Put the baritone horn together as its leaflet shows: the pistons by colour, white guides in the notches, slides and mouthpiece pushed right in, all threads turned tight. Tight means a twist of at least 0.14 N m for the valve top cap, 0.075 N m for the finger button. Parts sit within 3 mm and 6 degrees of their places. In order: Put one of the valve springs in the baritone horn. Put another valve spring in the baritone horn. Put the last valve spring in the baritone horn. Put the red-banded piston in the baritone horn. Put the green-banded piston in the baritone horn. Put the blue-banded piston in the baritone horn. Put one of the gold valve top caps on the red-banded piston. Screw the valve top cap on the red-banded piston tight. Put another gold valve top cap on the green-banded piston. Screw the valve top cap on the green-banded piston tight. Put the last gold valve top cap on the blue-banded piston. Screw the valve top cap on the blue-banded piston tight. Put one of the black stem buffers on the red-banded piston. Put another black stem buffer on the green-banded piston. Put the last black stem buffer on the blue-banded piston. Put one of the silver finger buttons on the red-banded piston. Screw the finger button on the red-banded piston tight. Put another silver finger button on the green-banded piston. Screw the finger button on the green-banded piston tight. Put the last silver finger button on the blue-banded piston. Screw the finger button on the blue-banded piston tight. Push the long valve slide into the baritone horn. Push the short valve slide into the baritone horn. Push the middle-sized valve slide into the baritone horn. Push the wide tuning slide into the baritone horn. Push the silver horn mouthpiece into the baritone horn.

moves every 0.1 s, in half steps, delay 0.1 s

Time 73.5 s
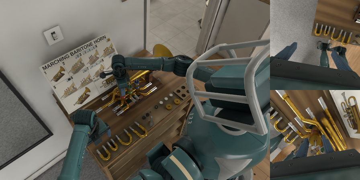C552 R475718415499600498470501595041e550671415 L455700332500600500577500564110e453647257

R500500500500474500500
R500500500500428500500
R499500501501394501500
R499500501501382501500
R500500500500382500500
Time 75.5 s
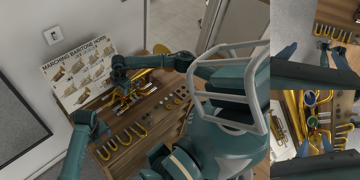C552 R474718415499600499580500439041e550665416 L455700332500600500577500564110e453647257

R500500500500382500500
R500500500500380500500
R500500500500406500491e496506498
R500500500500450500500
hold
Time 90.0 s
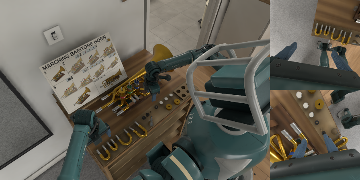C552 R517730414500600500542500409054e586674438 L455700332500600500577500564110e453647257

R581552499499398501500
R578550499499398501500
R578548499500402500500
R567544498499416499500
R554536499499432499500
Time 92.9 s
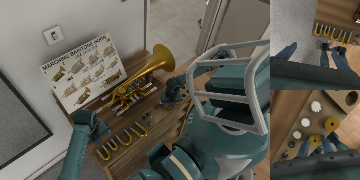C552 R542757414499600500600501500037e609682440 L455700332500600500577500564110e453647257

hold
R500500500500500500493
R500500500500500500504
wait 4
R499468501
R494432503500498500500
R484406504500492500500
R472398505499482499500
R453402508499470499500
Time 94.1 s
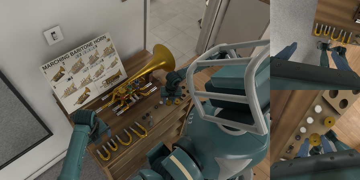C552 R540743414499600500600501504037e610677441 L455700332500600500577500564110e453647257

R437414512501462499500
R427430513501456499500
R422444513500454500500
R420454514499452501500
R420456514499452501500
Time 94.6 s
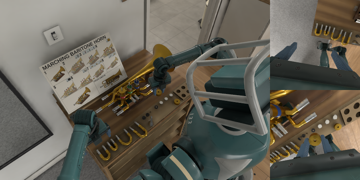C552 R522723417500600500592500540037e595668441 L455700332500600500577500564110e453647257

R420456514500452500500
R419456513501452501500
R419456513501450501500
R419456515501450501500
R420458514500452500500
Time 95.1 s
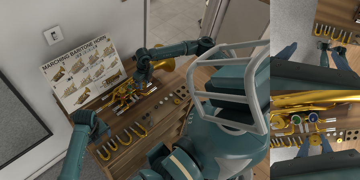C552 R502712421500600499566501575037e577661436 L455700332500600500577500564110e453647257

R422464513500452500500
R432478512501458501500
R449494509501468501500
R470500506501482501500
hold
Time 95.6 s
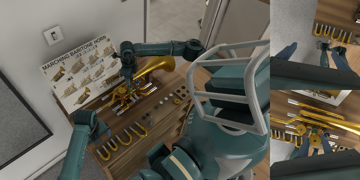C552 R485706423500600499535501594037e560657426 L455700332500600500577500564110e453647257

hold
hold
hold
R500512500
R501524501
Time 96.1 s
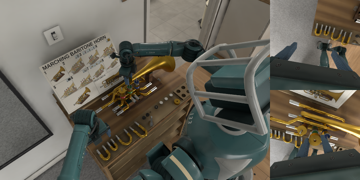C552 R484706423499600499534501594037e559657425 L455700332500600500577500564110e453647257

R501532501499498501500
R500532500
R501536499500500500500
R500536500
R500530500
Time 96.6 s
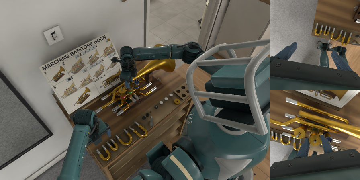C552 R484714424499600499534501594037e560661426 L455700332500600500577500564110e453647257

R500520500
R501512499
hold
hold
R500502500500548500500
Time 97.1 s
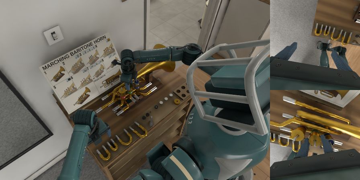C552 R484718424499600499534501594037e560663426 L455700332500600500577500564110e453647257

R500502500500596500500
R499502501500618500500
R499502501500620500500
R499502501500620500500
R499502501500620500500
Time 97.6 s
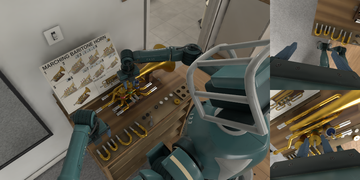C552 R484718424499600499589501546037e560663426 L455700332500600500577500564110e453647257

R499502501500620500500
R499502501500620500500
R499502501500620500500
R499502501500622500500
R499502501500620500500
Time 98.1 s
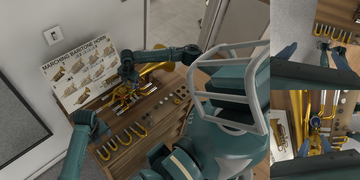C552 R484718424499600499582500443037e560664426 L455700332500600500577500564110e453647257

R499502501500622500500
R499502501500620500500
R499502501500620500500
R499502501500620500500
R499502501500622500500
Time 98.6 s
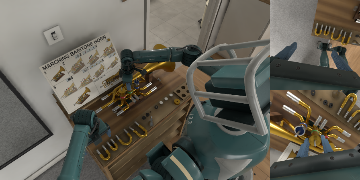C552 R484718424499600499479499402037e560664426 L455700332500600500577500564110e453647257

R499502501500620500500
R499502501500620500500
R499502501500620500500
R499502501500622500500
R499502501500620500500
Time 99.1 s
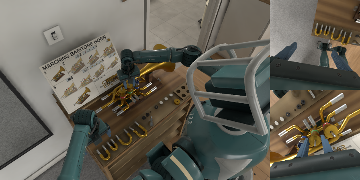C552 R484718424499600499404499472037e560665425 L455700332500600500577500564110e453647257

R500502500500622500500
R500500500500620500500
R500500500500620500500
R500500500500620500500
R499500499500612500500
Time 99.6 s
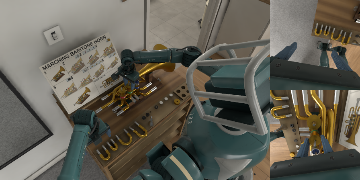C552 R484718424499600499430500572037e560666426 L455700332500600500577500564110e453647257

R499500499500572500500
R499500499500528500500
hold
hold
R500500500500500500510
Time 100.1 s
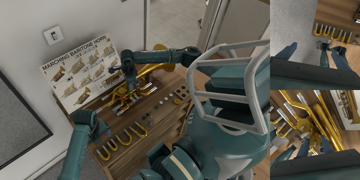C552 R484718424499600499467500594037e560667425 L455700332500600500577500564110e453647257

R500500500500500500504
hold
hold
R500500500500492500500
R499502501500452500500
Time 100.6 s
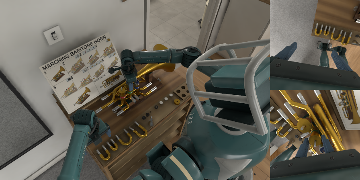C552 R484718424499600499466500594041e560667425 L455700332500600500577500564110e453647257

R499502501500410500500
R500500500500386500500
R500500500500380500500
R500500500500378500500
R500500500500380500500
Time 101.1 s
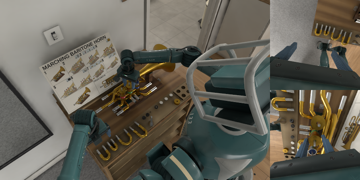C552 R484718424499600499411499546041e560666425 L455700332500600500577500564110e453647257

R500500500500380500500
R500500500500380500500
R500500500500380500500
R500500500500382500500
R500500500500380500500
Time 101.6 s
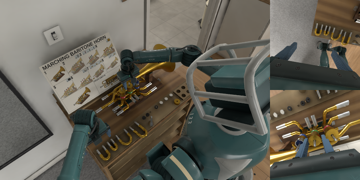C552 R484718424499600499423499436041e560665425 L455700332500600500577500564110e453647257

R500500500500380500500
R500500500500380500500
R500500500500380500500
R500500500500380500500
R500500500499380501500
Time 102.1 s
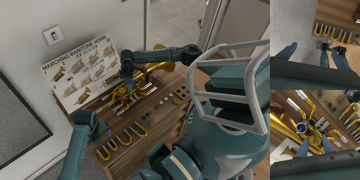C552 R484718424499600499520499402041e559664425 L455700332500600500577500564110e453647257

R500500500499380501500
R500500500500380500500
R500500500500382500500
R500500500500380500500
R501500501500380500500
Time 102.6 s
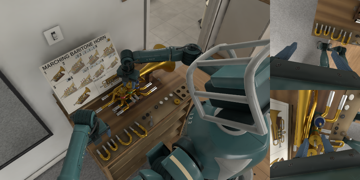C552 R484718423499600499596501470041e560663426 L455700332500600500577500564110e453647257

R500500500500388500491
R500500500500430500500
R500500500500472500500
hold
R500500500500508500494
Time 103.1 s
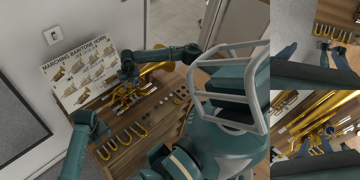C552 R484718424499600499594501534037e560663426 L455700332500600500577500564110e453647257

R500500500500550500500
R500500500500592500500
R499500501500614500500
R499500501500618500500
R499500501500620500500
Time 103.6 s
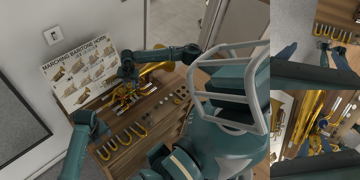C552 R484718424499600499596501470037e560663426 L455700332500600500577500564110e453647257

R500500500500620500500
R497500500500618500500
R497500500500620500500
R497500500500620500500e497512497
R497500500500620500500
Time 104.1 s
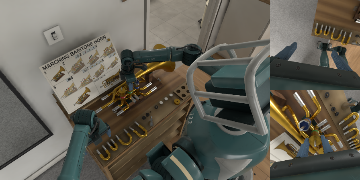C552 R484718424499600499520499402037e560663426 L455700332500600500577500564110e453647257

R497500500500620500500
R497500500500618500500
R497500500500620500500
R497500500501620501500
R497500500501620501500
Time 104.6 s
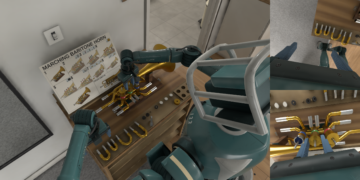C552 R484718424500600499423499436037e559665425 L455700332500600500577500564110e453647257

R497500500500620500500
R497500500500620500500
R497500500500620500500
R497500500500620500500
R497500500500622500500
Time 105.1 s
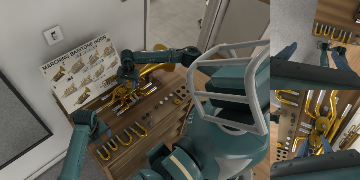C552 R484718424499600499407500537037e560666425 L455700332500600500577500564110e453647257

R497500500500620500500
R497500500500612500500
R497500500500572500500
R497498500500530500500
hold
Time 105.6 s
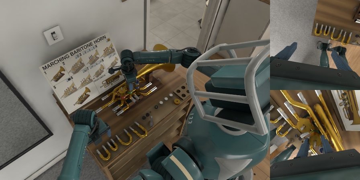C552 R484718424499600499467501594037e559667425 L455700332500600500577500564110e453647257

hold
R500500500500500500500
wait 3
R500500500500500500510
R500500500500500500504
R500500500500496500500
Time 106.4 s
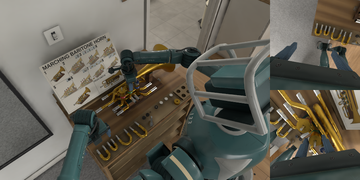C552 R484718424499600499468501595046e559667425 L455700332500600500577500564110e453647257

R500500500500460500500
R499500499500414500500
R499498499499388501500
R500498500499382501500
R501500501500382500500
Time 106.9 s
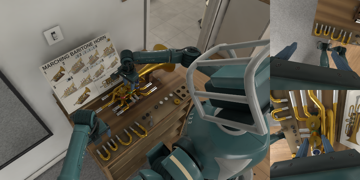C552 R484718423499600499426500568041e559667425 L455700332500600500577500564110e453647257

R500500500501380501500
R499500499501380501500
R500500500500378500500
R500500500500380500500
R500500500500382500500
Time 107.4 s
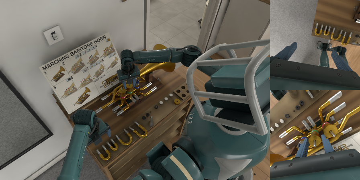C552 R484718423499600499409499458041e560665426 L455700332500600500577500564110e453647257

R500500500500380500500
R500500500500380500500
R500500500500380500500
R500500500500380500500
R499500501500380500500
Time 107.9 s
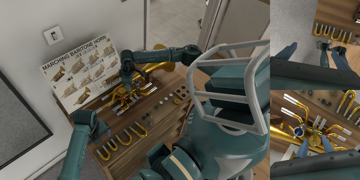C552 R484718423499600499494499400041e560664426 L455700332500600500577500564110e453647257

R499500501500382500500
R500500500500380500500
R500500500500380500500
R500500500500380500500
R501500501500382500500
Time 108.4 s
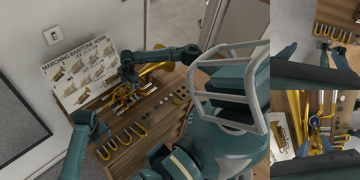C552 R484718424499600499584500446041e559663425 L455700332500600500577500564110e453647257

R500500500500380500500
R500500500500382500492
R500500500500418500500
R500500500500464500500
hold
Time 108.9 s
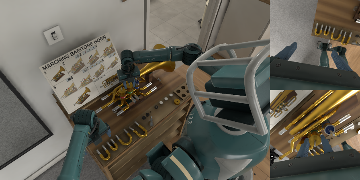C552 R484718423499600499595501532037e560663426 L455700332500600500577500564110e453647257

R499500501500504500500
R499500501500538500494
R499500501500584500500
R499500501500612500500
R499500501500622500500
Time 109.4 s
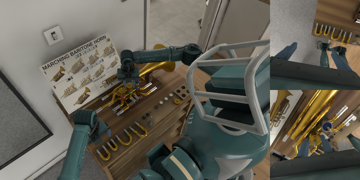C552 R484718423499600499600501496036e560663426 L455700332500600500577500564110e453647257

R499500501500622500500
R500500500500622500500
R500500500500622500500
R500500500500622500500
R500500500500622500500
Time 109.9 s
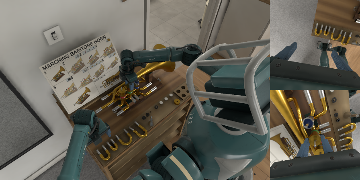C552 R484718424499600499553500415036e560663426 L455700332500600500577500564110e453647257

R500500500500620500500
R500500500500620500500
R499500499500618500500
R499500499500620500500e499508499
R499498499500620500500
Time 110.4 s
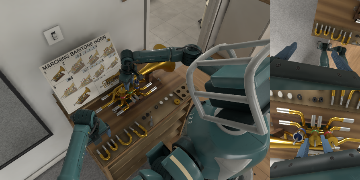C552 R484718424499600499441499419036e560664426 L455700332500600500577500564110e453647257

R499498499500620500500
R499498499500620500500
R499498499500620500500
R499498499500620500500
R499498499500618500500
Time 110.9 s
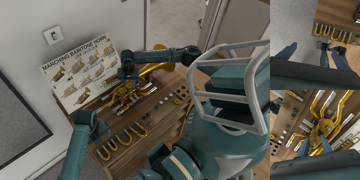C552 R484718424499600499401499513036e560665426 L455700332500600500577500564110e453647257

R499498499500620500500
R499498499500620500500
R499498499500618500500
R499498499500582500500
R499498499500536500500
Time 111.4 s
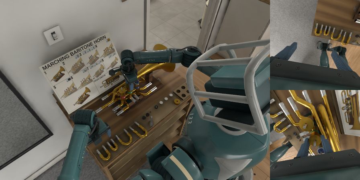C552 R484719424499600499461500592036e560666426 L455700332500600500577500564110e453647257

hold
hold
R499498499500500500510
R499498499500500500505
hold
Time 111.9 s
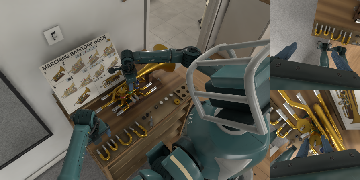C552 R484719424499600499468500595038e560667425 L455700332500600500577500564110e453647257

hold
R499500501500496500500
R499500501500460500500
R500500500500416500500
R501500501500388500500
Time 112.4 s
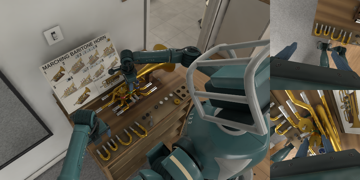C552 R484718423499600499459500591041e559666425 L455700332500600500577500564110e453647257

R501500501500382500500
R500500500500380500500
R500500500500380500500
R500500500500380500500
R500502500500382500500
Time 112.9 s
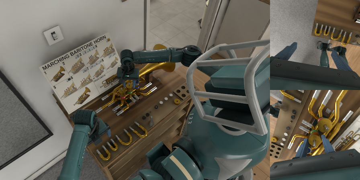C552 R484718424499600499400499499041e560665425 L455700332500600500577500564110e453647257

R500500500500382500500
R500500500500380500500
R500500500500380500500
R500500500500380500500
R500500500500380500500
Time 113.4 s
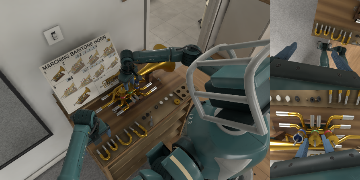C552 R484718424499600499443499418041e559664425 L455700332500600500577500564110e453647257

R500500500499382501500
R500500500499382501500
R500500500500382500500
R500500500500380500500
R500500500500380500500
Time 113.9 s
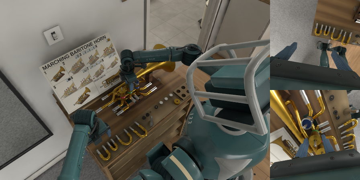C552 R484718424499600499545500411041e560663426 L455700332500600500577500564110e453647257

R500500500500380500500
R500500500500382500500
R500500500500380500500
R500500500500382500491
R500500500500418500500
